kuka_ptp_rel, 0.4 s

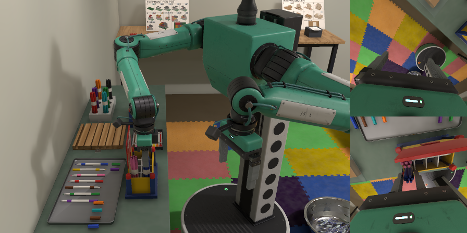R joints 89 -3 -102 78 -88 78 -75, 544 152 148, 0 0 -100, -39 -92 0, 31. L joints 126 89 -113 113 96 -102 25, 436 516 320, 0 0 -100, 0 -100 0, 110. Torso joints 654. Base. Camera 880 1067 850, -39 -79 -48, -90 44 0

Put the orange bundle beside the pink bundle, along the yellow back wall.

R: PTP_REL {A1 1.46, A2 0.61, A3 1.05, A4 1.13, A5 1.03, A6 1.18, A7 0.30}
L: PTP_REL {A1 0.01, A2 0.03, A3 0.01, A4 0.05, A5 0.00, A6 -0.02, A7 0.02}
